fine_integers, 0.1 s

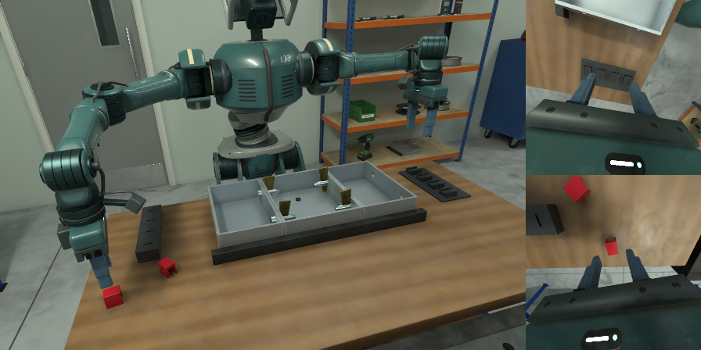R 580 -447 83, -1 -1 -100, 98 19 -1, 45. L 372 366 188, 1 -1 -100, -100 0 -1, 60. Base. Camera 1100 -258 489, -87 20 -44, 25 97 -5
57983,-44665,8347,-20000,-24176,181,4484,37154,36571,18756,-22221,22200,-200,5994,0,0,0

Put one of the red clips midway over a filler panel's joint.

58080,-44563,7647,-20027,-24191,178,4484,37155,36561,18754,-22221,22201,-196,5994,-10,16,0
